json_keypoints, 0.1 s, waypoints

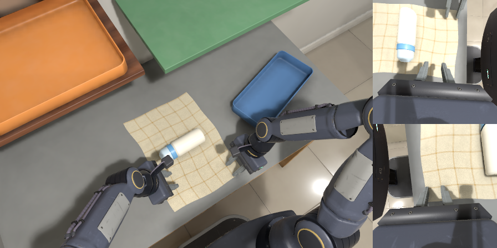R 333 -154 17, 1 42 -91, 100 -2 -1, 30. L 389 44 73, -1 -48 -87, -100 2 0, 33. Base. Camera 195 101 916, 36 -21 -91, -52 -85 -1
{"right": {"points": [332.4, -204.9, 125.7, 308.2, -153.7, 17.1, 358.0, -154.9, 16.8]}, "left": {"points": [390.4, 102.3, 177.8, 362.9, 44.8, 72.7, 415.6, 43.5, 72.8]}, "base": [0.0, 0.0, 0.000]}

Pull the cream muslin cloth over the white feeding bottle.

{"right": {"points": [332.6, -205.1, 124.6, 307.9, -154.2, 15.9, 357.6, -155.3, 15.5]}, "left": {"points": [365.8, 105.4, 170.9, 340.1, 52.7, 63.2, 390.0, 51.7, 63.4]}, "base": [0.1, -0.1, 0.000]}
